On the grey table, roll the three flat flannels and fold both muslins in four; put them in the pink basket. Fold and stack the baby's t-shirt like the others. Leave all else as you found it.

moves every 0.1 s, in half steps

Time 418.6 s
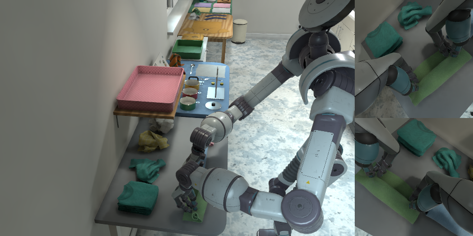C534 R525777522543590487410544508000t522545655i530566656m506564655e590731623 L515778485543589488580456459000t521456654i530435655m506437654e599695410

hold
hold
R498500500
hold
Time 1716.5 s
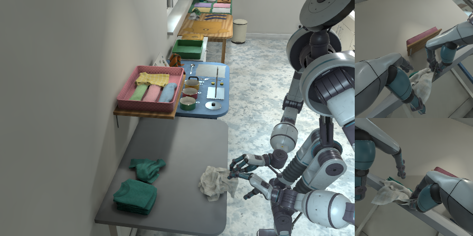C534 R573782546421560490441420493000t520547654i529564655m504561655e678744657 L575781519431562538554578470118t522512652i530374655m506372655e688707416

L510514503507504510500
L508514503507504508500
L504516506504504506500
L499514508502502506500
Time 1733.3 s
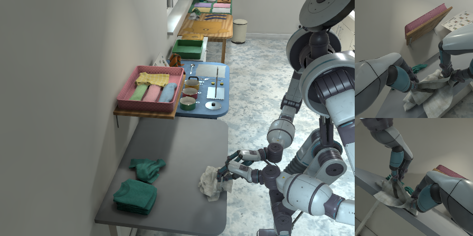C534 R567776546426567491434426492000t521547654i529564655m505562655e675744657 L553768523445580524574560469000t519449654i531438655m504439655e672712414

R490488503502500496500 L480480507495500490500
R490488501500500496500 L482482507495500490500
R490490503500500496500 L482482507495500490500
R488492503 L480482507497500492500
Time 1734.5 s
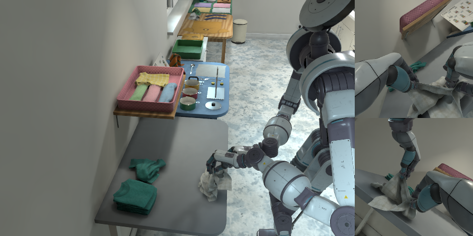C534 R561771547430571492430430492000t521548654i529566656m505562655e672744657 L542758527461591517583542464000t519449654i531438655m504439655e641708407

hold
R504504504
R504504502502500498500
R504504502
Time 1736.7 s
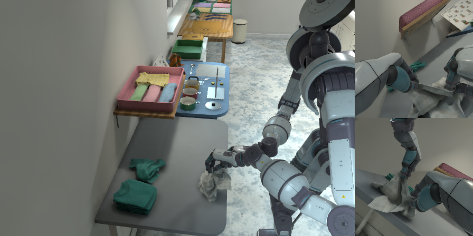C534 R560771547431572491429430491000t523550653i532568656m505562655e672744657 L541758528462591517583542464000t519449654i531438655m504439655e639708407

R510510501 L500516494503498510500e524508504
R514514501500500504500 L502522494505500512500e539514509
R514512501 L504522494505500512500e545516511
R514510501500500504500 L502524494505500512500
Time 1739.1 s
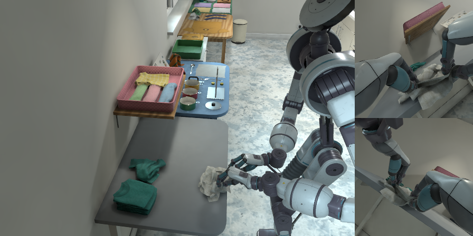C534 R572781546421561491439421492000t523550653i532567656m505562655e678744656 L554777522443579524572562469000t519449654i531438655m504439655e685720426

R508502499 L520502493495498492500
R508504501498500502500 L522502494497500492500
R508504501 L522500494498500494500
R504502500 L514500495498500496500
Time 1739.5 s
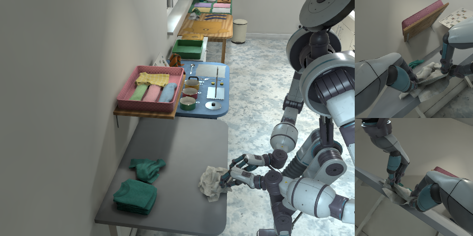C534 R573782546421560490440420493000t523550653i532566656m505562655e678744656 L558777521447582523575558468000t519449654i531438655m504439655e682715420

hold
hold
hold
hold
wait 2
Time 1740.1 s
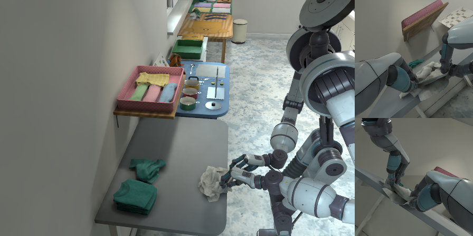C534 R573782546421560490440420493000t523550653i532566656m505562655e678744656 L558777521447582522575557468000t519449654i531438655m504439655e682714419

hold
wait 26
R494496500502500498500 L492490503498506496500
R490490503502500496500 L484480505496514494500
R484486501 L476472504495518492500
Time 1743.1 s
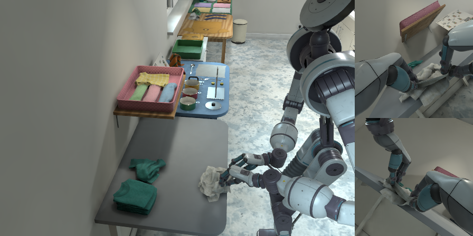C534 R572781546422561491439421492000t523550653i532566656m505561655e678744656 L557775521451584524575555462000t519449654i531438655m504439655e675711414

R484488501500500496500 L476476504495516490500
R484488503500500494500e488500507 L478474506495516492500
R486488503e488498507 L480472505495518492500
R486488503502498496500 L480472505495518492500
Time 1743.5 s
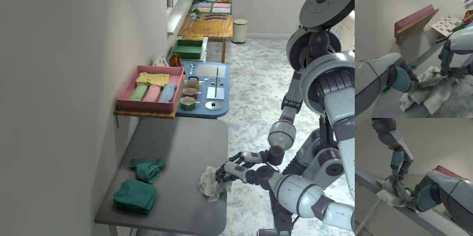C534 R569778546423564491437423492000t523550653i532566656m505561655e676744657 L553770523458587526573549452000t519449654i531438655m504439655e655702403

R486488503502500496500 L476472504495518492500
R488490503502500494500 L478474504495518490500
R488488503500500494500 L476472504495518490500
R490492503 L476474506493520490500
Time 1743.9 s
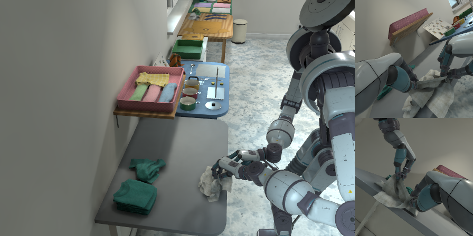C534 R566776546426566491434425492000t523550653i532566656m505561655e675744657 L549765524467590528569543442000t519449654i531438655m504439655e637692397

R492498505500500496500 L474480504489522491500e415446484
R492500505 L474482504487524491500e421450489
R494500504 L474482504489522493500e427452493
R494498502 L474478502489522493500e432450497
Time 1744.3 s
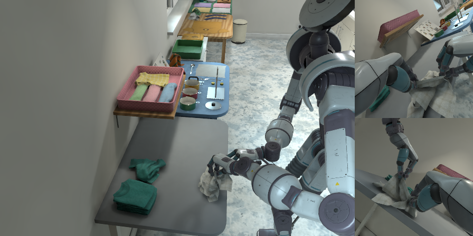C534 R564775547426567491433426493000t523550653i532568657m505561655e674744657 L546762526476594526561535429000t519449654i531438655m504438655e622683395

R496504504502500498500 L476480500489522491500e434452499
R496502504502498496500 L474480502489522491500e438458502
R498504506502498496500 L472482500489522491500e438460504
R496502506 L468476500489524491500e438462508
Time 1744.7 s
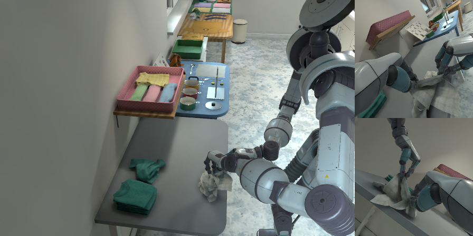C534 R562774547427568491432427492000t524551653i533570657m505561655e673744657 L542760527486597521551526418000t519448654i531437655m504438655e610676396

R500508506504500496500 L472478502489524491500e447470510
R500506506 L476480502
L486488497496506498500
L491494493498502500500
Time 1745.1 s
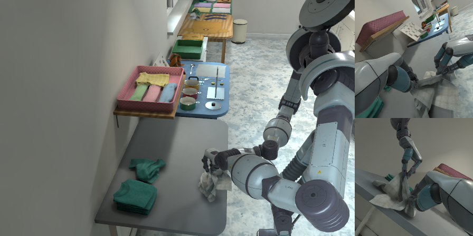C534 R561774547428569491432427492000t526552653i533572658m505561654e672745656 L540758527492598519545520413000t519448654i531437655m504438655e603673398

hold
hold
L492492495
hold
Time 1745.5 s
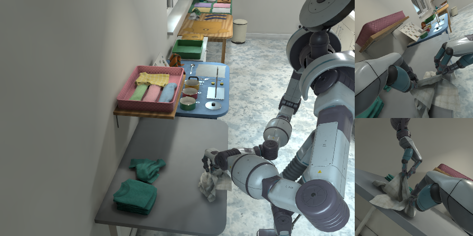C534 R561774547428569491432427492000t526552653i533572658m505561654e672745656 L540758527491598519545521413000t519448654i531437655m504438655e603673397

hold
R506508504t499528487
R504506504t498520491i496474490m501494496
R502504506t496505498i497488495m500503499
R500502506t495499500i497493497m500504500
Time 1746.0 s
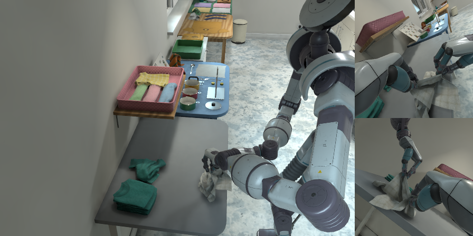C534 R561773547428569491432427492000t526552653i532573658m506562654e672745656 L540758527491598519545521413000t519448654i531437655m504438655e603672397

R500502504t495495501i498497498m500507501
R498500502t494496500i498492496
R496496500t497493500i499498497m500505500
R496496500t498497500i499497498m500501500
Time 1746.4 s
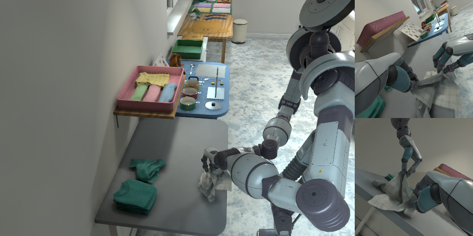C534 R560773547428569492431428491003t520546653i529569654m506569655e672744656 L539757527491598518545521413000t519448653i531437655m504438655e603672397

R496496500t499495500i500501499m500503500
R496494502t501498500i500502499
R505496512t501496500i501507500m500506500
R514498523498500502500t501494500i501509501m500508500
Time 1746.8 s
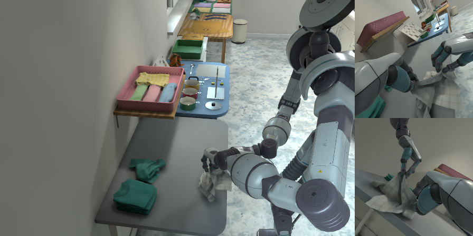C534 R560772548428569492431428491010t521542653i529572653m506573655e672744657 L539757527491598518544521413000t519448653i531437655m504438655e603672397

R520500531t501491500i500511502m500510500
R520498531500500504500t501499500i500501501m500501500
R525502520500500504500t500499500i500501501m500501500e512486525
R531506512500500504500t500497500i500504500m500503500
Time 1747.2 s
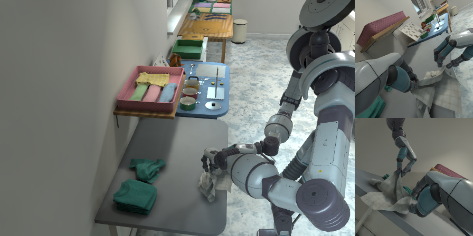C534 R564772554427568491433426491021t521537653i530579655m506579655e675741663 L539757527491598518544521413000t519448653i531437655m504438655e603672397

R532508506498500504500t500492500i500509500m500508500
R532506506500500506500t500489500i500510500m500510500
R534506506500500506500t500490500i500509500m500510500
R532508504500500504500t500501500i500498500m500499500
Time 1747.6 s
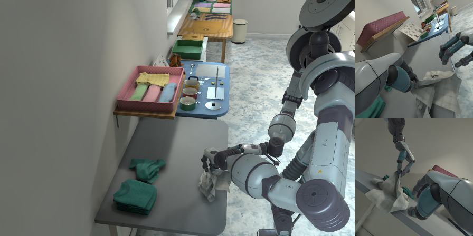C534 R571773555425565491436424492044t521526653i530590655m505590655e679739665 L539757527491598518544521413000t519448653i531437655m504438655e603672397

R525510490498500504500t500501500i500499500m500499500
R516510477t500498500i500503500m500502500
R512508469500500502500t500494500i500506500m500506500
R512508467
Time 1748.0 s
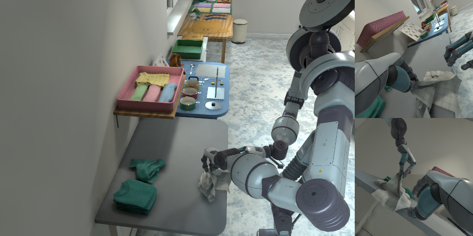C534 R575775551423563491437423492047t521524653i530592655m505592655e682740663 L539757527491598518544520413000t519448653i531437655m504438655e603672397

R514510469500500502500
R514510469
R514510469500500502500
R512510467
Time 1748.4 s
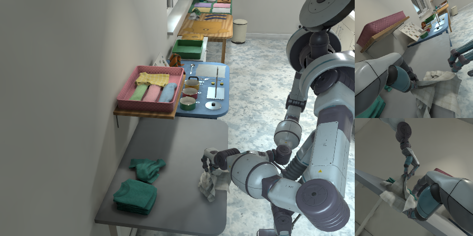C534 R578777545422562491438422492051t521522653i530594655m505594655e683743657 L539757527491598518544520413000t519448653i531437655m504438655e603672397

R514510469500500502500e494512476
R512510469e479512483
R506510468e473512480
R496510466498500502500e466514478
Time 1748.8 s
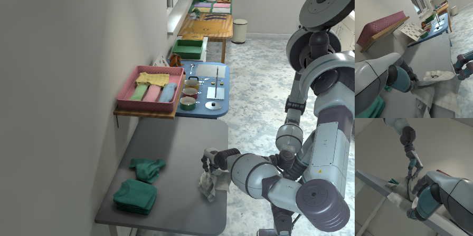C534 R580779538422561491439421492051t521522653i530594655m505594655e680745652 L539757527491598518544520413000t519448653i531437655m504438655e603672397

R492512464e468514474
R491514463e464514474
R491512463e468512472
R494512464500500500500e466512474
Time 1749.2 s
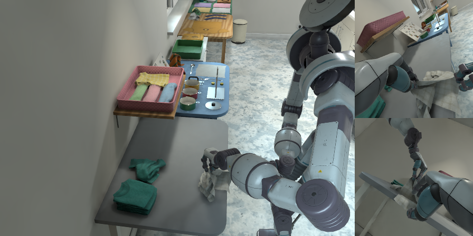C534 R578781531421560490440420493051t521522653i530594655m505594655e673748647 L539757527491598518544520413000t519448653i531437655m504438655e603672397

R494514464e472512472
R492512466
R494506478
hold
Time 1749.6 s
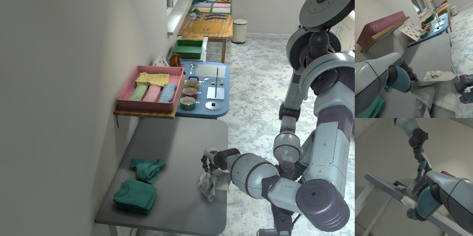C534 R577783525421560491440420493051t521522653i530594655m505594655e669750641 L539757527491598518544520413000t519448653i531437655m504438655e603672397

hold
hold
R500500500500500502500
R498502498t500499500i500501500m500501500
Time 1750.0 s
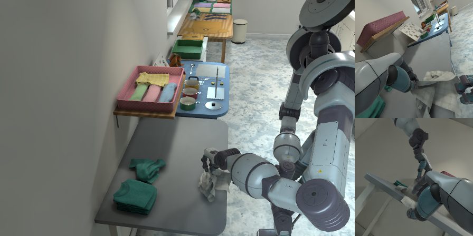C534 R577783525421560491440420493051t521522653i530594655m505594655e669750641 L539757527491598518544520413000t519448653i531437655m504438655e603672397

R492508495t500495500i500505500m500504500
R485514491t500493500i500507500m500507500
R483516489
R483516487
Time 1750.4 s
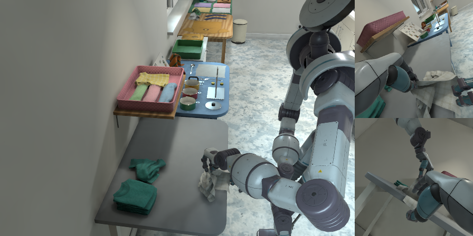C534 R575786523420560491441420493064t521516653i530600655m505601655e667751639 L539757527491598518544520413000t519448653i531437655m504438655e603672397

R483514487
R481514489t500499500i500501500
R478512496t500497500i500503500m500502500
R474506500
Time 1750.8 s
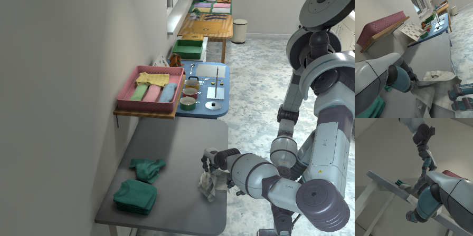C534 R571788521420560491441420493067t521514653i530602655m505602655e665752636 L539757527491598518544520413000t519448653i531437655m504438655e603672397

R474504500
R476504500
R476504500
R474504500t500501500i500499500
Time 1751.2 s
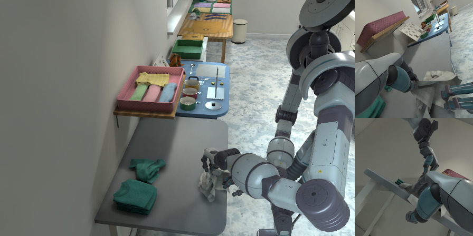C534 R566789521420560491441420493070t521513653i530603655m505603655e662752635 L539757527491598518544520413000t519448653i531437655m504438655e603672397

R476502502m500499500
R480502503
R482500503
R480498503
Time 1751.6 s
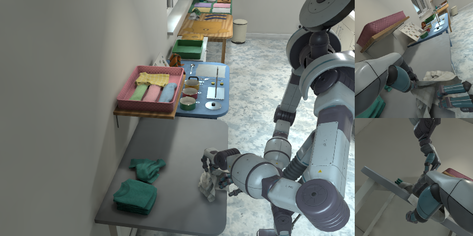C534 R561790521420560491441420493069t521513653i530603655m505602655e660752635 L539757527491598518544520413000t519448653i531437655m504438655e603672397

R480498503
R484498503t500502500i500498500m500497500
R494496502t500505500i500495500m500495500e490498507
R504492500
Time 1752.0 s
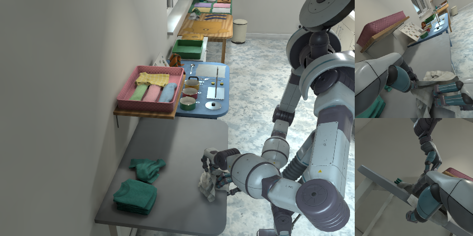C534 R558789522420560491441420493064t521515653i530600655m505600655e658752635 L539757527491598518544520413000t519448653i531437655m504438655e603672397

R508490499t501504500
R508490499t500499500
R508492501t500502500i500496500m500496500
R508492499t500504500i500495500
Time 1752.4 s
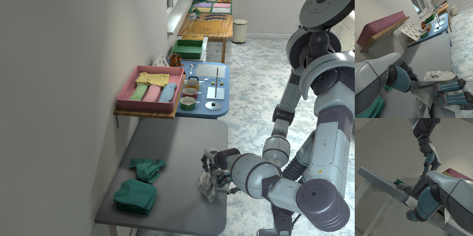C534 R560787522420560491441420493058t521518653i530597655m505597655e658752636 L539757527491598518544521413000t519448653i531437655m504438655e603672397

R508492499
R506492500t501508499i500494499m500497499
R506494500t500499500i500499500m500499500
R506494500t500501500i500499500m500498500
